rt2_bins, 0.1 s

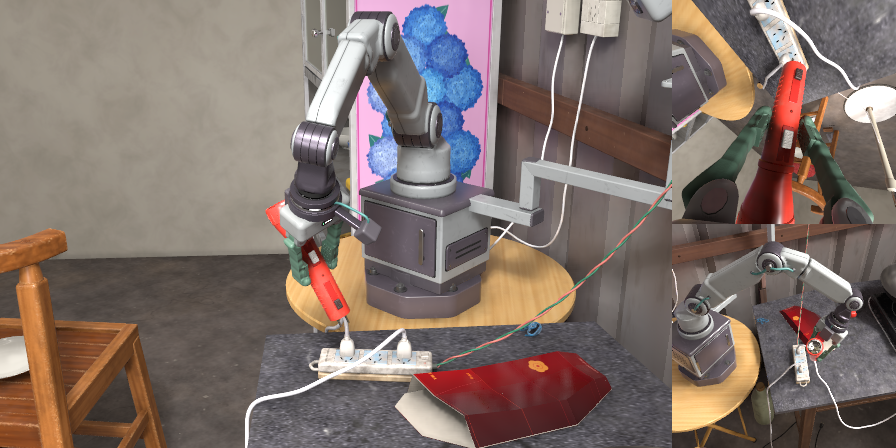R 410 133 190, -27 -33 -90, 96 -11 -25, 33. Camera 1075 845 603, -66 -67 -34, -70 71 -2

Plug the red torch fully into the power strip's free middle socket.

0 128 134 127 123 118 107 252
